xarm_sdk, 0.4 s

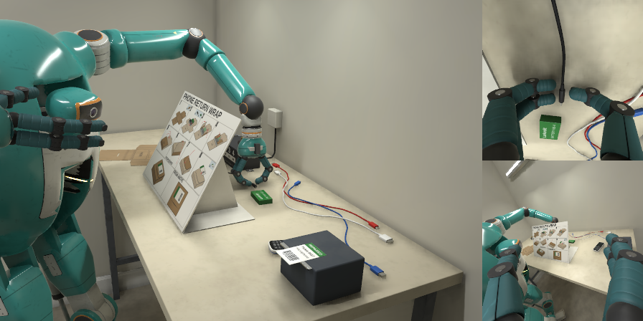R 364 -309 360, 26 96 -9, 92 -28 -27, 126, tips 0 -75 146, 12 74 147, -12 74 147. L 466 370 3, 7 -11 -99, 76 65 -2, 17, tips 0 18 130, 12 -17 131, -12 -17 131. Base. Camera 783 -806 497, -27 91 -32, 96 29 1
right.set_servo_cartesian([364.1, -308.7, 360.3, -108.7, -73.2, 2.7])
right.set_gripper_position(850)
right.move_thumb(0.0, -74.9, 145.6)
right.move_index(11.5, 73.6, 146.7)
right.move_middle(-11.5, 73.6, 146.7)
left.set_servo_cartesian([466.1, 369.8, 3.3, -178.9, 7.5, 130.9])
left.set_gripper_position(117)
left.move_thumb(0.0, 17.6, 129.7)
left.move_index(11.5, -16.6, 130.8)
left.move_middle(-11.5, -17.2, 130.6)
base.move(0.0, 0.0, 0.0)

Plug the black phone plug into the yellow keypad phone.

right.set_servo_cartesian([364.1, -308.8, 360.5, -108.7, -73.2, 2.7])
left.set_servo_cartesian([466.0, 369.7, 0.1, -178.9, 7.6, 130.4])
left.set_gripper_position(118)
left.move_thumb(0.0, 17.8, 130.2)
left.move_index(11.5, -17.4, 130.9)
left.move_middle(-11.5, -16.8, 130.8)
base.move(0.0, -0.1, 0.0)
